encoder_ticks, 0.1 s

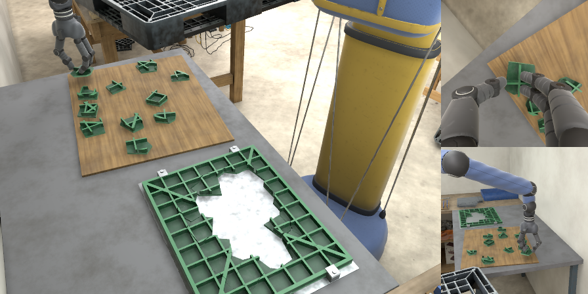R joints 85 74 -109 77 -66 4 -26, 655 -800 69, 0 0 -100, -49 87 0, 25, tips 0 -27 176, 15 20 178, -15 21 178. Torso joints 874. Base. Camera 1216 430 754, -55 -52 -65, -68 73 0
3012,2890,813,2922,1294,2088,1757,25,0,-27,176,15,20,178,-15,21,178,874,0,0,2048

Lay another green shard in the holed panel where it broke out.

3051,2894,787,2947,1282,2087,1782,10,0,-18,174,15,14,176,-15,15,176,870,0,0,2048
